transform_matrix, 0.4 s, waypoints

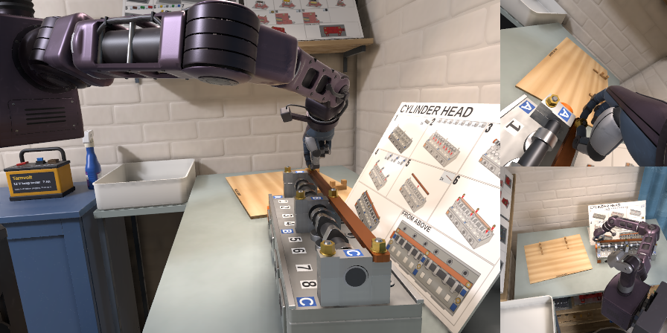R 455 -404 130, 0 0 -100, 76 65 0, 3, tips 13 28 91, 17 49 93, 5 37 59, -8 35 53, -19 34 47. Base. Camera -168 -767 294, 73 65 -21, 65 -76 -5
matrix: -0.649 0.761 0.002 0.455 0.761 0.649 -0.003 -0.404 -0.003 -0.001 -1.000 0.130; gripper: 0.003; thumb: 0.013 0.028 0.091; index: 0.017 0.049 0.093; middle: 0.005 0.037 0.059; ring: -0.008 0.035 0.053; little: -0.019 0.034 0.047
base: 0.000 0.000 0.000

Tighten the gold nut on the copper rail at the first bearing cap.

matrix: -0.648 0.761 0.002 0.455 0.761 0.648 -0.004 -0.404 -0.004 -0.001 -1.000 0.130; gripper: 0.008; thumb: 0.016 0.024 0.090; index: 0.014 0.054 0.093; middle: 0.005 0.037 0.058; ring: -0.008 0.035 0.052; little: -0.018 0.034 0.048
